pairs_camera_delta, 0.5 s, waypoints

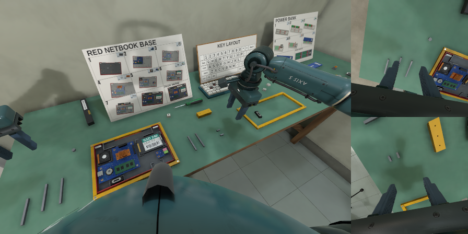R 234 -25 549, -2 67 74, -27 -72 64, 57. L -413 86 365, 0 67 74, 85 -38 35, 43. Base. Head -5 48. Camera 1301, 0 -67 -74

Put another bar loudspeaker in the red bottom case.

R: position x=+158 y=-27 z=+42 rotation rx=+0.2 ry=+3.1 rz=+2.6 | L: position x=+0 y=+0 z=+0 | base forward=+0 left=+0 turn_left=+0.0
